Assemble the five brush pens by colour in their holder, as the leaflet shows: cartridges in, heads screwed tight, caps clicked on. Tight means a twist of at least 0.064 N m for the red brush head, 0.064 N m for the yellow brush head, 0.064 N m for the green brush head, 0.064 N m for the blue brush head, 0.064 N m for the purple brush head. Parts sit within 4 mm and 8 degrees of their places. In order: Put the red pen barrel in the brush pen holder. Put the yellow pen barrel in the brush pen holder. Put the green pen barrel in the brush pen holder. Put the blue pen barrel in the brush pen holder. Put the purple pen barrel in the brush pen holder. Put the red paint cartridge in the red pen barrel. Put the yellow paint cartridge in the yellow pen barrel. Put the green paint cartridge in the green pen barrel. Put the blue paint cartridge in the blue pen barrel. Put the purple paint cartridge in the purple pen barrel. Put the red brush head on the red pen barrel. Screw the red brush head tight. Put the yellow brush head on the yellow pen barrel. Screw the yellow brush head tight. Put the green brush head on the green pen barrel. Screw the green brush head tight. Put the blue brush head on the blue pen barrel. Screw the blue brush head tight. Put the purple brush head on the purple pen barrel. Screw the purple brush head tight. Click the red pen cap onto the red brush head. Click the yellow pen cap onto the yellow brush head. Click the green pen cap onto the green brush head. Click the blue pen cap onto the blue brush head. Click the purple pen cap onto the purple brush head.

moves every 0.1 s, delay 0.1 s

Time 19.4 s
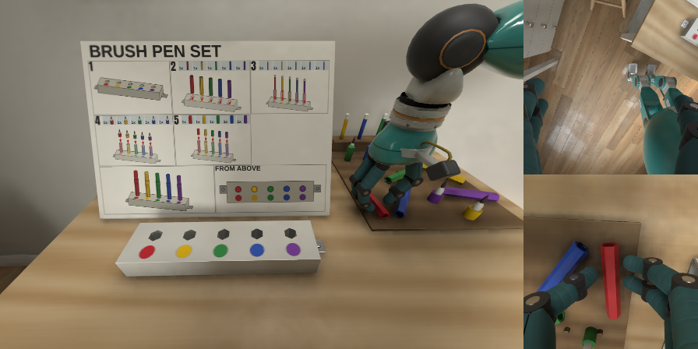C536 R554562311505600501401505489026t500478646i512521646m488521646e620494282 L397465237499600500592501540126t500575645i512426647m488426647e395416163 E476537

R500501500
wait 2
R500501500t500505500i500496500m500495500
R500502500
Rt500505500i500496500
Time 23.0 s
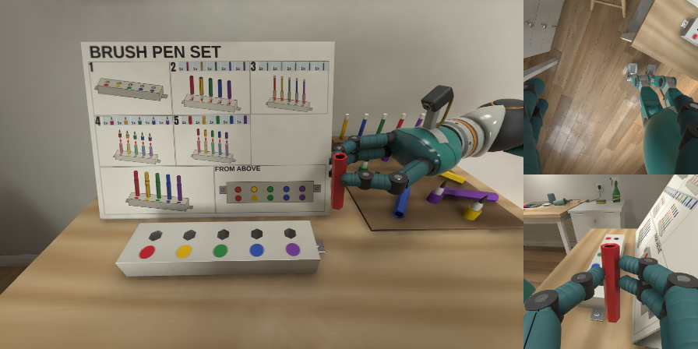C536 R526538300403517482482501598014t500486646i512516646m488516646e628513253 L398465237499600500592501540126t500575645i512426647m488426647e395416163 E476537

R435498490499505505500
R434497491500503504500
R434497490501502504500
R435498489501502504500
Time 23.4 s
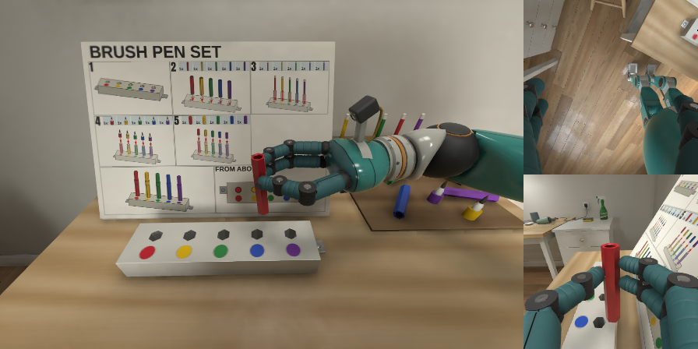C536 R498537296401508490490502600014t500486646i512516646m488516646e616525255 L397465237499600500592501540126t500575645i512426647m488426647e395415163 E476537

R434497489501502504500e458518520
R435498490500502504500e456516520
R442501491500501504500e456514515
R460510493e466513504
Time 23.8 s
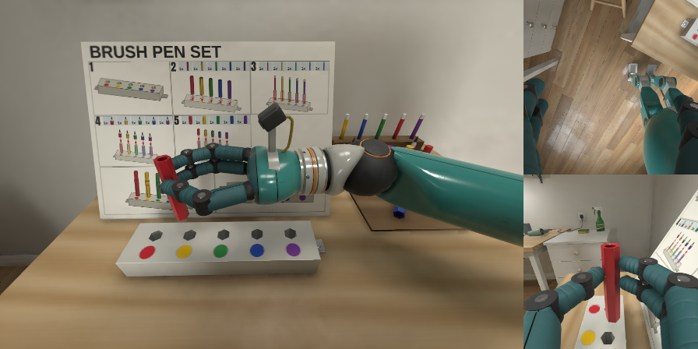C536 R471535293400501493493501600014t500486646i512516646m488516646e599533262 L397465237499600500592501540126t500575645i512426647m488426647e395415163 E476537

R479515496
R492513497501500500500
hold
hold
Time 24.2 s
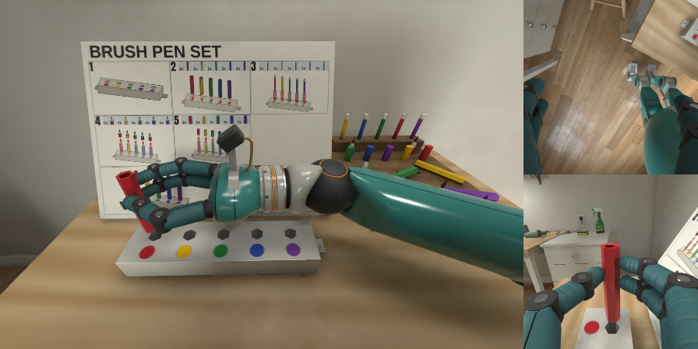C536 R463540291400499494494501600014t500486646i512516646m488516646e588538262 L398465237499600500592501540126t500575645i512426647m488426647e395415163 E476537

hold
R500501500501498499500
R501502500501496499500
R501502500501494499500
